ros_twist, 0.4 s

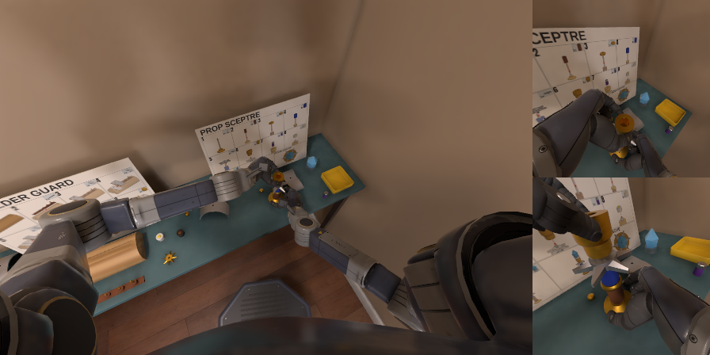R 473 -100 815, 46 56 -70, 78 -63 1, 28, tips 20 18 125, 18 78 125, 7 45 63, -10 42 56, -22 42 51. L 477 -93 968, -4 -66 -75, -100 7 0, 21, tips 15 -22 124, 15 -70 125, 6 -45 63, -10 -42 56, -22 -42 51. Base. Camera 98 -9 1572, 53 -7 -84, -12 -99 0

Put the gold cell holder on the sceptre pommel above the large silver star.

right_twist: {linear: {x: 0.000, y: 0.000, z: 0.000}, angular: {x: 0.00, y: 0.00, z: 0.00}}
right_gripper: {position: 0.013}
right_thumb: {thumb_x: 0.000, thumb_y: 0.000, thumb_z: 0.000}
right_index: {index_x: 0.000, index_y: 0.000, index_z: 0.000}
right_middle: {middle_x: 0.000, middle_y: 0.000, middle_z: 0.000}
right_ring: {ring_x: 0.000, ring_y: 0.000, ring_z: 0.000}
right_little: {little_x: 0.000, little_y: 0.000, little_z: 0.000}
left_twist: {linear: {x: 0.004, y: -0.001, z: -0.003}, angular: {x: 0.00, y: 0.00, z: 0.00}}
left_gripper: {position: 0.006}
left_thumb: {thumb_x: 0.000, thumb_y: 0.000, thumb_z: 0.000}
left_index: {index_x: 0.001, index_y: -0.003, index_z: 0.002}
left_middle: {middle_x: 0.000, middle_y: 0.000, middle_z: 0.000}
left_ring: {ring_x: 0.000, ring_y: 0.000, ring_z: 0.000}
left_little: {little_x: 0.000, little_y: 0.000, little_z: 0.000}
cmd_vel: {linear: {x: 0.000, y: 0.000}, angular: {z: 0.000}}
